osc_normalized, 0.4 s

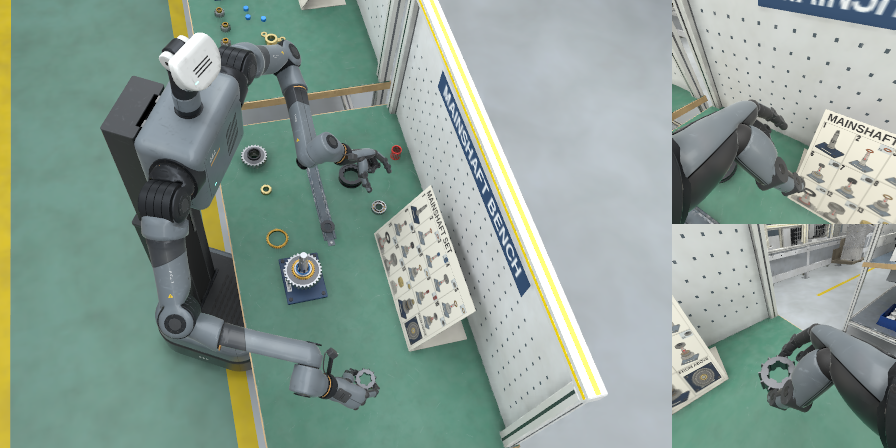R 643 -357 172, 22 61 -76, 91 -41 -7, 31, tips 17 14 123, 26 78 125, 6 45 64, -14 42 56. L 509 222 280, 61 -27 -74, -31 -95 9, 52, tips 17 0 123, 28 -93 125, 6 -43 75, -13 -40 66. Base. Camera 612 -867 1922, -9 48 -87, 95 30 6

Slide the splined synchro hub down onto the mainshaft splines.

[-0.343, 0.370, 0.137, -0.029, -0.003, 0.403, 0.67, 0.000, 0.000, 0.000, 0.000, 0.000, 0.000, 0.000, 0.000, 0.000, 0.000, 0.000, 0.000, 0.000, 0.000, 0.000, 0.000, 0.000, 0.000, -0.09, 0.000, 0.000, 0.000, 0.000, 0.000, 0.000, 0.000, 0.000, 0.000, 0.000, 0.000, 0.000, 0.000, 0.000, 0.000]
